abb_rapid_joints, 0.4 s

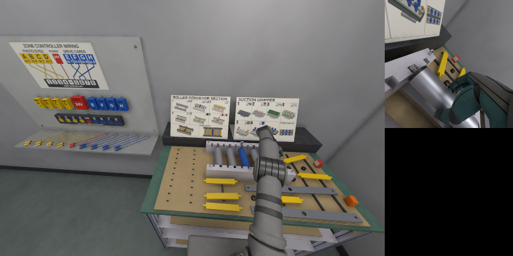R joints 16 60 -9 47 -31 65 83, 582 -292 102, -3 0 -100, -3 -100 0, 36, tips 12 15 104, 17 63 105, 3 64 105. Torso joints 578. Base. Camera 28 163 714, 80 5 -60, 6 -100 0
MoveAbsJ [16.0,60.4,-8.5,47.1,-31.4,65.3,83.2], vmax, fine, tool0;
g_MoveTo 36.2;
Set_thumb [12.3,14.8,104.3];
Set_index [17.2,63.4,105.0];
Set_middle [3.1,63.9,105.3];
Set_torso [577.6];
Set_base [0.0,0.0,0.0];

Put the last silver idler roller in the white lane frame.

MoveAbsJ [15.9,61.3,-8.7,47.7,-31.5,64.0,84.1], vmax, fine, tool0;
g_MoveTo 21.5;
Set_thumb [13.5,39.6,98.1];
Set_index [16.9,47.1,101.0];
Set_middle [3.4,54.7,102.8];
